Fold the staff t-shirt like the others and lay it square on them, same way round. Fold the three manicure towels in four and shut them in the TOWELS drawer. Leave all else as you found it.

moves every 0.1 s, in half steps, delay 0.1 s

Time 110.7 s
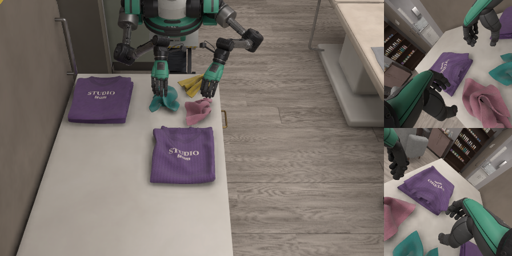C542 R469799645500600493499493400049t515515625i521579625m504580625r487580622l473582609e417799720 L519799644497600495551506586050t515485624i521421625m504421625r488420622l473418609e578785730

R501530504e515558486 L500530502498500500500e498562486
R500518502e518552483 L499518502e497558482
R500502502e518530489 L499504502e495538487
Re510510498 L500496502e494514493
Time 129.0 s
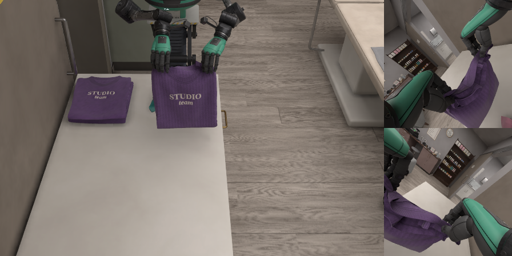C542 R472751620500596471499471404002t515533624i522550626m503551625r487549622l472549610e426738723 L514751621485596476549528582001t516465625i521449626m503449627r488453622l473451610e552744726

R500462500e515456511 L500464500e489454505
R500474500500500500500e513464509 L500472500e489460505
R500484500e512478507 L500482500e492476502
Re509496502 L500494500e494492500
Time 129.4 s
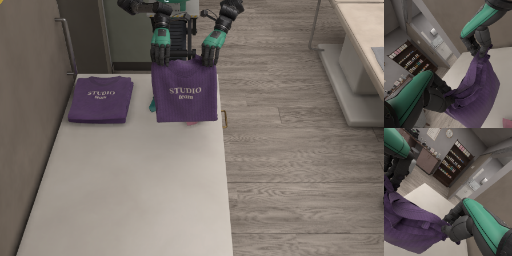C542 R472743620500596472499472404002t515533624i522550626m503551625r487549622l472549610e429729726 L514743620485596476549528582001t516465625i521449626m503449627r488453622l473451610e549734727

R500500502502500500500
hold
R500494500
hold
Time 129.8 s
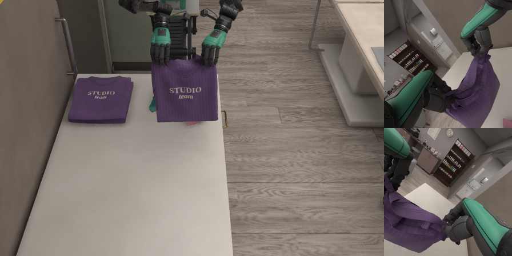C542 R472743619500596473499473404002t515533624i522550626m503551625r487549622l472549610e430728726 L514743620485596476549528583001t516465625i521449626m503449627r488453622l473451610e548734728

hold
hold
hold
L500498500
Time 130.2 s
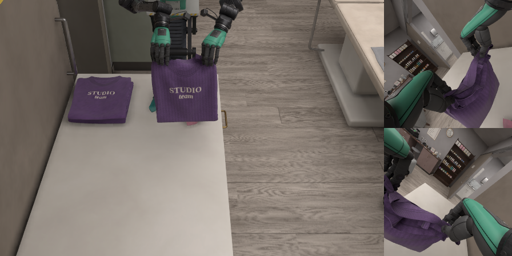C542 R472743620500596472499472404002t515533624i522550626m503551625r487549622l472549610e430728726 L514743620486596476549528582001t516465625i521449626m503449627r488453622l473451610e548734728

hold
hold
hold
hold
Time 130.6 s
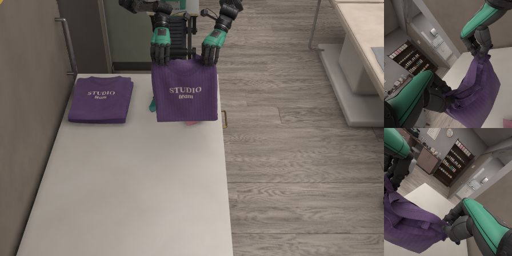C542 R472743619500596472499472404002t515533624i522550626m503551625r487549622l472549610e430728726 L514743620486596476549528582001t516465625i521449626m503449627r488453622l473451610e548734728

hold
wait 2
B500498496
B500489483
B500477465
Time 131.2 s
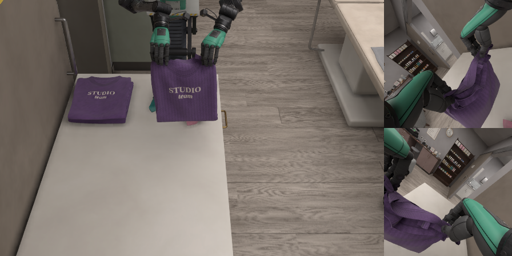C542 R471743620500596472498472404002t515533624i522550626m503551625r487549622l472549610e430728726 L512743620485596476550528582001t516465625i521449626m503449627r488453622l473451609e548734727

B500468451
B500465447
B500469453
B500479468
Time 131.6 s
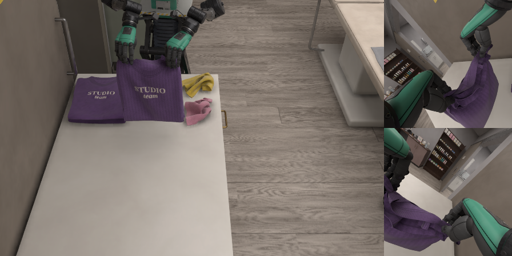C542 R430743622496596473485473405002t515533624i522550626m503551625r487549622l472549610e409728733 L471743617482596478561528574001t516465625i521449626m503449627r488453622l473451610e526734719

hold
hold
L522500498500500502500
hold
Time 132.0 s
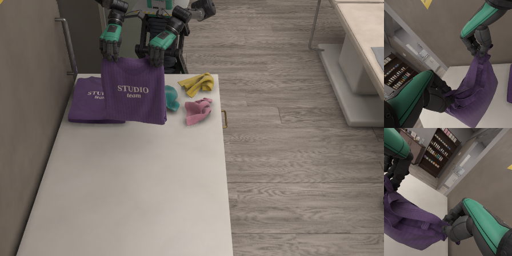C542 R422743625495596473482472406002t515533624i522550626m503551625r487549622l472549610e399728737 L463743618481596479563528572001t516465625i521449626m503449627r488453622l473451610e516734717

L488498501
hold
hold
hold
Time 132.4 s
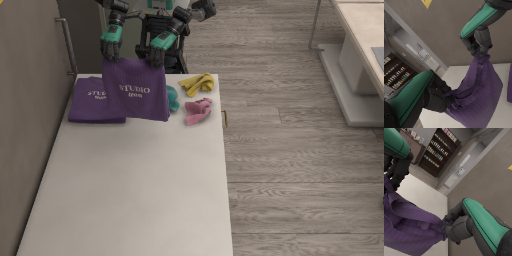C542 R420743625495596473481472406002t514533624i522550626m503551625r487549622l472549610e400728737 L461743618482596479564528572001t516465625i521449626m503449627r488453622l473451610e516734717

hold
hold
hold
R492500502 L494498501
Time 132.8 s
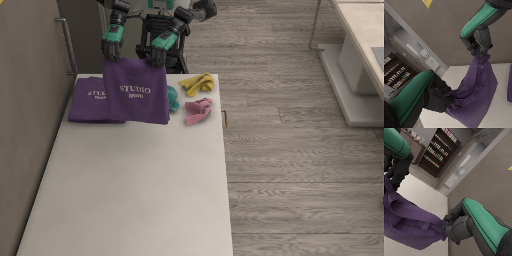C542 R422743624495596473481472406002t515533624i522550626m503551625r487549622l472549610e400728737 L463743618481596479564528572001t516465625i521449626m503449627r488453622l473451610e516733717

R484500502 L485500504
R476500504500498502500e476502502 L477500508500498502500
R464500503499496504500e462502504 L463502509499496504500
R450502505499494504500e456508507 L452504512499494504500
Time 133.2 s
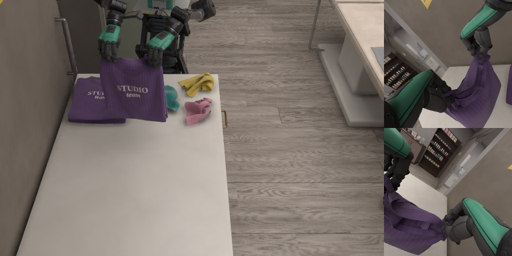C542 R418743625494596473483472406002t515533624i522550626m503551625r487549622l472549610e397728737 L459743619481596479563528573001t516465625i521449626m503449627r488453622l473451610e515734717

R443504504499494504500 L446504514499494504500
R443504504499494502500 L444504514499494504500
R446504506499494504500 L446504514499494504500
R446504506501494504500 L446504514499494504500
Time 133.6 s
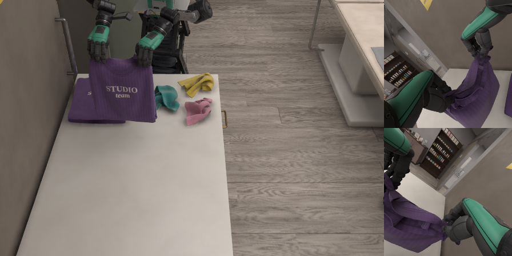C542 R406744626493596472488471405002t515533624i522550626m503551625r487549622l472549610e389731739 L447744621479595478558531575001t516465625i521449626m503449627r488453622l473451610e511737718

R446504506499496504500 L448504513499494504500
R446504506499496504500 L446504514499494504500
R443504504499494504500 L446504514500494506500
R443502504499494504500 L446504514500494506500
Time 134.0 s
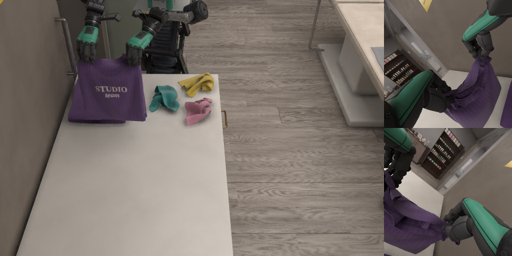C542 R394746627490595471492470405002t515533624i522550626m503551625r487549622l472549610e382733742 L436745624476594476554533578001t516465625i521449626m503449627r488453622l473451610e506739718

R446504506499494504500 L448504513499494504500
R448504505499494504500 L448504513499494504500
R446504506501496504500 L446504514499494504500
R446504506501496504500 L446504514501494504500
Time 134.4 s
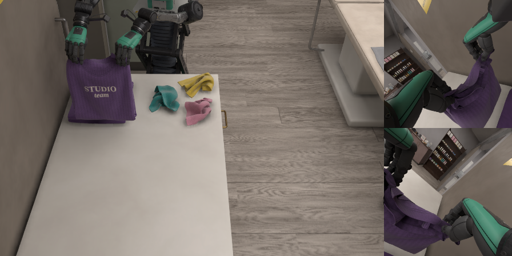C542 R383747628489595470498470405002t515533624i522550626m503551625r487549622l472549610e376734744 L424746627474593475549535580001t516465625i521449626m503449627r488453622l473451610e500739720

R446504506499494504500 L446504514499494504500
R446506506499494504500 L448502513499496504500e476490502
R456504505499496504500 L457502511499496504500e485486500
R468500504 L471500507499496504500e489490499
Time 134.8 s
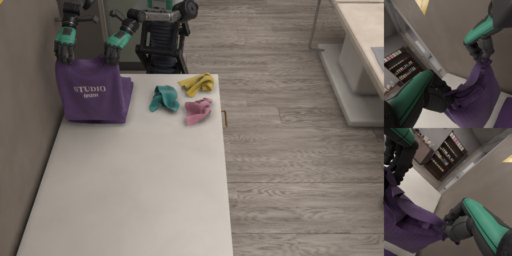C542 R371748629487594470502470405002t515533624i522550626m503551625r487549622l472549610e371734746 L412748629472592474545537581001t516465625i521449626m503449627r488453622l473451610e493738721

R486498502499498502500 L486500503e494494500
hold
hold
hold
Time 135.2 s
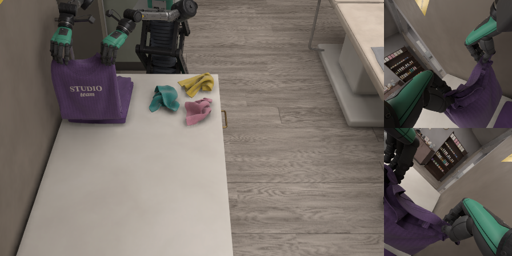C542 R368748629486594469504469405002t515533624i522550626m503551625r487549622l472549610e370734747 L410748630471592473543537582001t516465625i521449626m503449627r488453622l473451610e492737721

L500500502
hold
R498498500
hold
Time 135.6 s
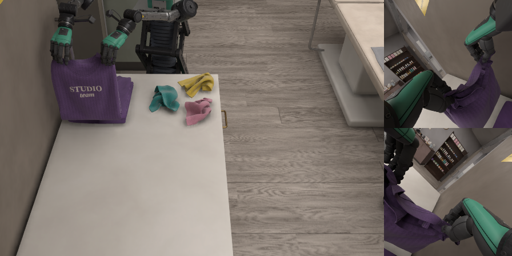C542 R368748629486594469504469405002t515533624i522550626m503551625r487549622l472549610e370734747 L410748630471592473543537582001t516465625i521449626m503449627r488453622l473451610e492737721

R499496502
hold
hold
hold
R500510500502500500500 L500508502
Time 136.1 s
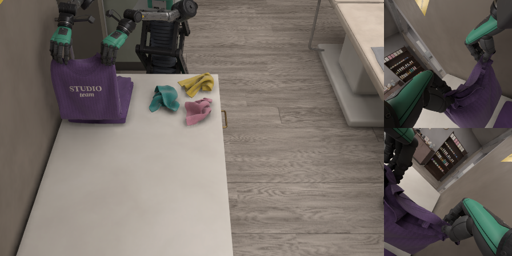C542 R368748629486594469504469405002t515533624i522550626m503551625r487549622l472549610e370734747 L410748630471592473543537582001t516465625i521449626m503449627r488453622l473451610e492737721

R500522502 L500520502
R501536506 L499534504502500500500
R501542510500500502500 L498542509
R499542513503500503500 L497542513502500501500
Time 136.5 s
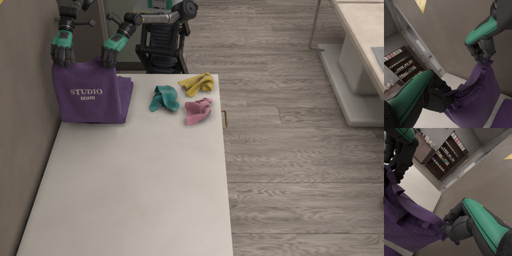C542 R368753630486594470504470405002t515533624i522550626m503551625r487549622l472549610e370736748 L410753630471592474543537582001t516465625i521449626m503449627r488453622l473451610e492739721

R500534515 L500534516
R501526520502500501500 L502526522502500500500
R501520529 L501520529
R501514537 L499514535502500500500
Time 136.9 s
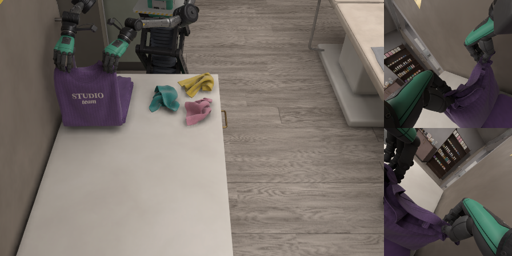C542 R368761633485595472504472404002t515533624i522550626m503551625r487549622l472549610e368741751 L409760634471592475543536583001t516465625i521449626m503449627r488453622l473451610e494745723

R501514543502500500500 L499514544
R500512548 L500512548
R498512550504502501500 L502512549502502500500
R500512549 L502512549
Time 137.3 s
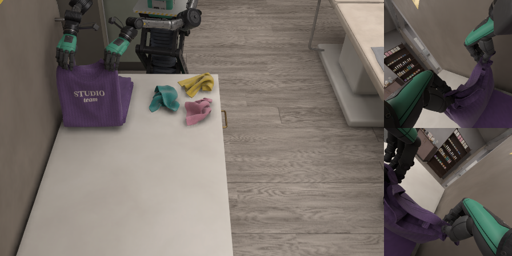C542 R368764643484595473504473404002t515533624i522550626m503551625r487549622l472549610e362747758 L409763644471593476543535583001t516465625i521449626m503449627r488453622l473451610e498752726

R500514548 L502514547504500499500e529520507
R499516544502500501500 L501516545e531510500
R500518541504500501500 L500518541e526510504
R502518539 L500520539504502499500
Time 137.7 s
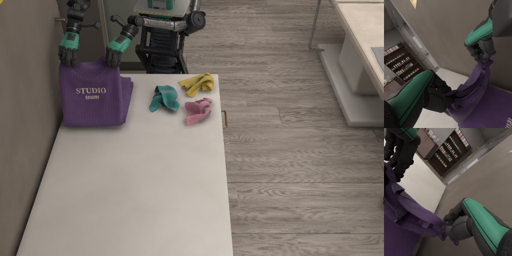C542 R368767653483595475504475403002t515533624i522550626m503551625r487549622l472549610e357751766 L410767654471593478544534583001t516465625i521449626m503449627r488453622l473451609e503756727

R500522539504500499500 L499522537
R499524537504500499500 L499524537504500499500
R499524535504500499500 L499526537503500497500
R499526535 L501526537
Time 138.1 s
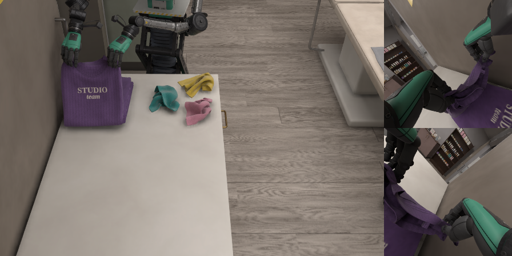C542 R368772661483596477504477403002t515533624i522550626m503551625r487549622l472549610e353754773 L409772662471594480544531584001t516465625i521449626m503449627r488453622l473451609e506760730

R501528535504502499500 L501528535504502499500
R501530535504502501500 L501528535
R501530535504500501500 L501528535503500497500
R499530535 L501532535
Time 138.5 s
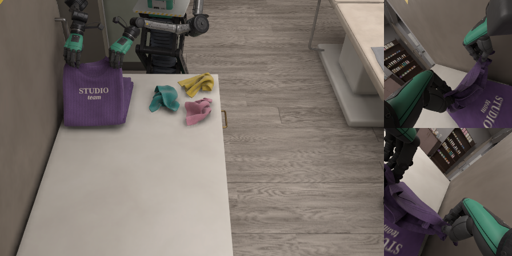C542 R368778668483596479503479402002t515533624i522550626m503551625r487549622l472549610e351756780 L410778669472594482545529584001t516465625i521449626m503449627r488453622l473451610e508765734

R500530533504500499500 L500530531501500498500
R499526527 L499526527
R501518518 L501518518502500500500
L501510510
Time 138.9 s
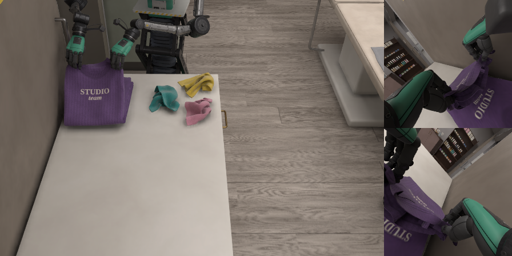C542 R368785675483597481503481402002t515533624i522550626m503551625r487549622l472549610e349757786 L409784676474595483545528585001t516465625i521449626m503449627r488453622l473451609e509768737

R500502502
hold
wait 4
L498498500
hold
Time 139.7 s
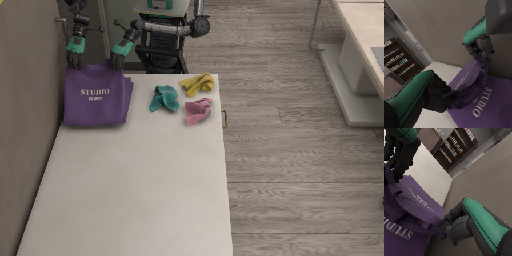C542 R368785675483597481503481402002t515533624i522550626m503551625r487549622l472549610e348757787 L409785676474595484546527585001t516465625i521449626m503449627r488453622l473451610e510769738

hold
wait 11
R500502506 L501504506
R501508512502502500500 L501510512
R501516518502502501500 L501516518502502500500
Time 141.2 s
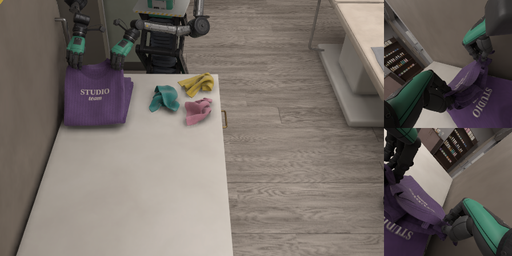C542 R368786676483597481503481402002t515533624i522550626m503551625r487549622l472549610e348757787 L409785677474595484545527585001t516465625i521449626m503449627r488453622l473451609e509769738

R500520523502500501500 L502520522503502497500
R500522525502500500500 L502524524
R500522523504502499500 L500524525502500500500
R502524522 L500524523504500499500
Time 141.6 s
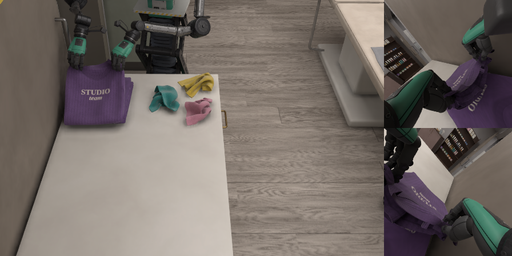C542 R368790680483597483502483401002t515533624i522550626m503551625r487549622l472549610e347758791 L410790681475596485547525585001t516465625i521449626m503449627r488453622l473451609e511771740

R502524522502500501500 L501524520
R500526523504500501500 L502526522501500498500
R499524521e491496515 L500526523501500498500e508506506
R501526520 L499526521504500499500e505506505
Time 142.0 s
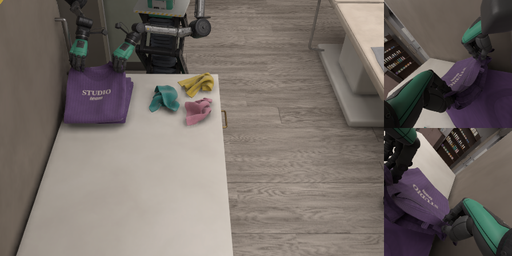C542 R368795685483597485502485401002t515533624i522550626m503551625r487549622l472549610e346758795 L410795686475596487547523585001t516465625i521449626m503449627r488453622l473451610e511773743

R501526520504502499500 L501526518
R501524520 L501526520504502499500
R501524518502500501500 L501526520501502498500
R501526518502500500500 L501526518501500498500
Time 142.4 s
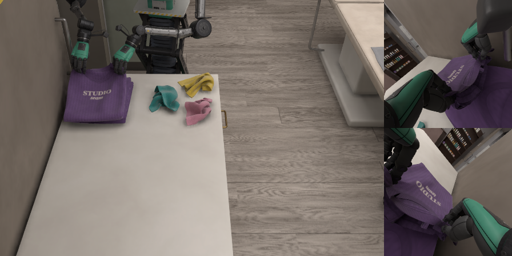C542 R368801689483598488501488401002t515533624i522550626m503551625r487549622l472549610e345758798 L410801690476597489547521585001t516465625i521449626m503449627r488453622l473451610e513775745

R499528519503500497500 L501528518503500495500
R498528517503500497500 L500528516503500495500
R500528516504500499500 L500528516503500495500
R500528516504502499500 L500528516
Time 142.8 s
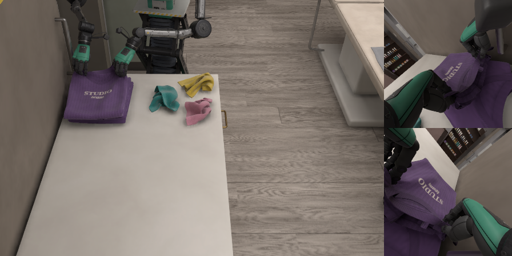C542 R368807693484598489501489401002t515533624i522550626m503551625r487549622l472549610e345759801 L410807694479597491548519586001t516465625i521449626m503450627r488453622l473451609e512777747

R500528516503502497500 L500528516501500498500
R501522512 L499522513501500498500
R500516508 L500516508501500498500
R499508504
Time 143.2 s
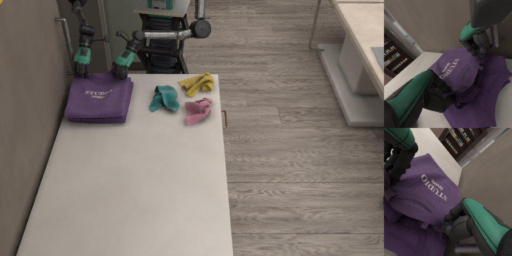C542 R368813696485599492500491400002t515533624i522550626m503551625r487549622l472549610e346759803 L410813697481598492549516586001t516465625i521449626m503450626r488453622l473451610e512778749

R500504502 L500502502
hold
hold
hold
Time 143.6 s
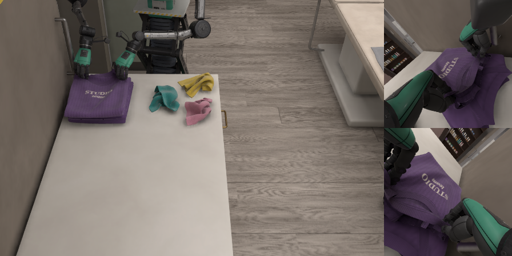C542 R368814697485599492500491400002t515533624i522550626m503551625r487549622l472549610e346760804 L410814697482598492549516586001t516465625i521449626m503450626r488453622l473451609e512778750

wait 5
R500500506 L500502506501500498500
R499502513502500500500 L499504513
R501506518 L498508517501502498500
R501510520501498498500 L499510519501502496500
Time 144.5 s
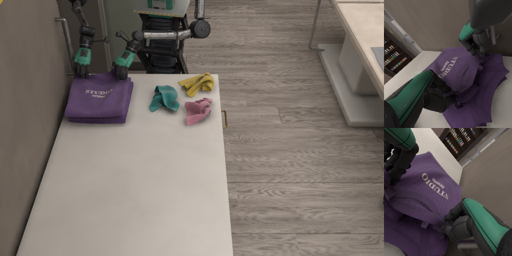C542 R368814698486599492500492400002t515533624i522550626m503551625r487549622l472549610e345759805 L410815699483598493549515586001t516465625i521449626m503450626r488453622l473451609e512778750

R501512518 L499512519501500496500
R498516517502500500500 L500514515501500496500
R499518513 L499516511501500496500
R501518510 L500518508501500496500
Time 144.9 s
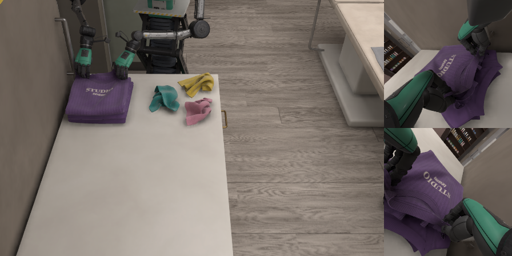C542 R368817702487599493500493400002t515533624i522550626m503551625r487549622l472549610e344758808 L410817702486599494550513586001t516465625i521449626m503450626r488453622l473451610e511779751

R501518506 L500518506
R501514504 L501514504501500498500
R500512502 L501512504
R499510502
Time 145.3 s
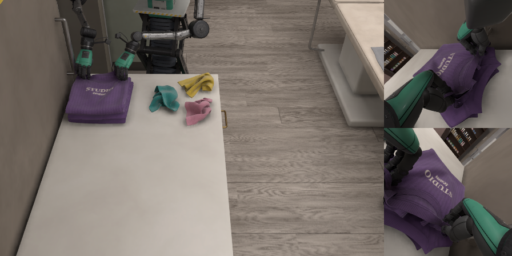C542 R368819703486599492500492400002t515533624i522550626m503551625r487548622l472549610e345759808 L409819703487599493550512586001t516465625i521449626m503450626r488453622l473451609e510779752

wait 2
R499510504t505542478 L501510504t505458477
R500510508t504534485i498484492m502496497r499505501l498506501 L504510507t503467485i498517492m501506496r499494501l498494501
R499510511t501507497i500508500m501513500r499521502l497521502 L504510509t500495497i500493500m500487500r499483502l496480502
R499510511t500481500i500529500m501531501r499532501l499530501 L504510509t499520500i500473501m500470500r499467501l498471501
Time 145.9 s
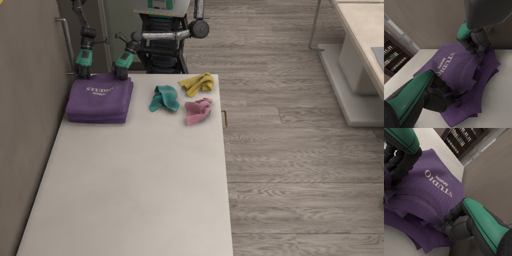C542 R368819703486599492500492400002t515534624i521551626m503551625r487549622l472550610e345759809 L410819703487599493550512586001t516465625i521449626m503449626r488452622l472450610e510780752

R498508509t500472500i501528500m500527500r501530499l501526499 L504510509t499528500i499469499m501473500r500467500l501472499
R500506506t500470500i500526498m500521499r501516498l502515498 L503506505t499528501i499471498m501478499r502475497l502484498
R499502504t500486500i500520497m500517499r501507498l502509498 L502504501t499519499i499479496m501482498r502485496l502490498
R499500504t500498500i500514497m501513499 L505504503t499515499i499487497m501486498r502491497
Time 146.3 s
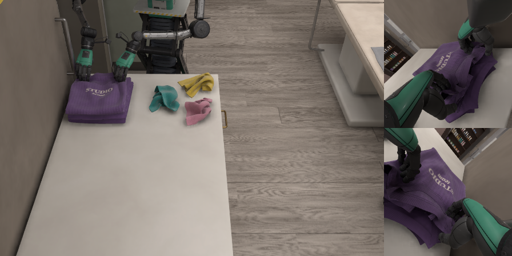C542 R368821705486599493500493400054t515511624i521580626m504580625r487583623l471581610e344758810 L410820705488599494550512586049t516484624i521419626m504421625r487417622l471418610e511780753

R499500504i500509498m501509499 L505506505i500498500m500490498r499500500e508498498
R500500506i500497501 L505504505t500509499i501505502m500496499r499504502
R500500506i500492502m500501500 L505504505t500493500i501509502m499501501r499507502l500502500
R500500506i500492502m500498501 L504502507t501475499i500514501m499508502
